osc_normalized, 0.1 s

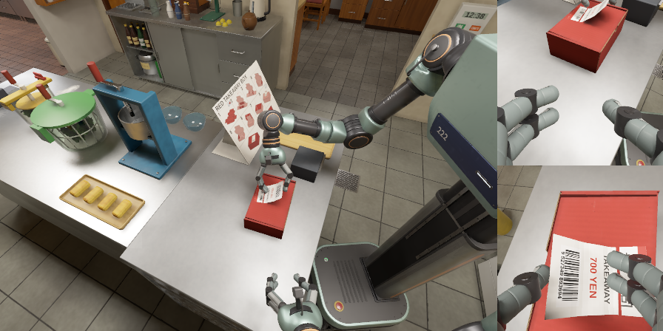R 495 -153 118, -5 60 -80, 97 -17 -19, 50, tips 0 -35 146, 12 32 146, -12 33 147. L 512 157 154, 5 -81 -59, -100 -6 -1, 40, tips 0 30 145, 12 -28 146, -12 -27 147. Base. Camera 610 310 796, -3 -65 -76, -100 7 -1

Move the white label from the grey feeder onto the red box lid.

[-0.003, 0.002, -0.001, 0.000, 0.000, 0.000, 0.19, 0.000, 0.000, 0.000, 0.000, 0.000, 0.000, 0.000, 0.000, 0.000, 0.000, 0.000, 0.000, 0.000, 0.000, 0.000, 0.36, 0.000, 0.000, 0.000, 0.000, 0.000, 0.000, 0.000, 0.000, 0.000, 0.000, 0.000, 0.000]
